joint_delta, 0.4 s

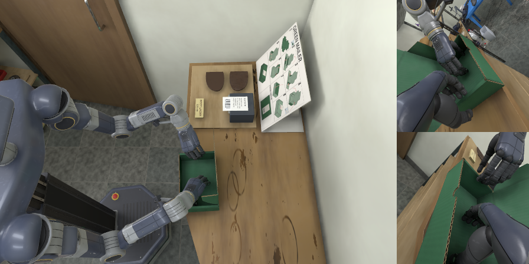R joints -2 21 -13 89 29 -77 -57, 506 -31 877, 23 -6 -97, 34 94 2, 74, tips 13 1 124, 19 89 125, 4 90 125, -13 91 121, -28 92 108. L joints 24 31 -25 90 50 -94 -82, 516 138 936, 34 0 -94, 0 100 0, 30, tips 15 -24 125, 21 -69 126, 4 -70 126, -12 -70 121, -27 -72 109. Torso joints 624. Base. Camera 564 -340 2022, -2 46 -89, 99 -11 -8

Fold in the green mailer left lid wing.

R504491503479511514480498t502503500i502499501m500500500r500500500l500500500 L478576526438529406656505t500503500i500497500m500497500r500497500l500497500 T499 B500500500
